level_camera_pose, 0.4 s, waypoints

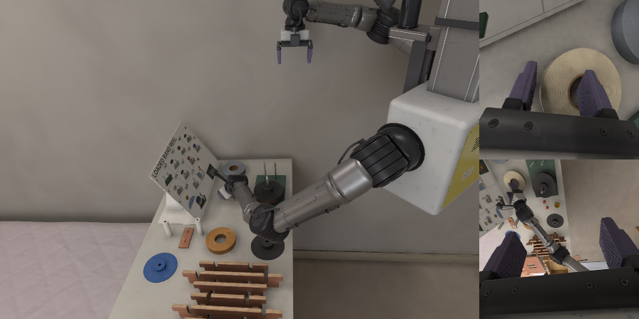R 150 413 1151, -5 100 -4, 99 5 -10, 94. L -175 954 1081, -39 71 59, 73 -15 67, 53. Base. Camera 987, -7 59 81, 99 12 0
R537603538495600496599505490094 L456738520461571559573485567053 B500500500

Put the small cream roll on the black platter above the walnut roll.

L456738520461571559573485567022
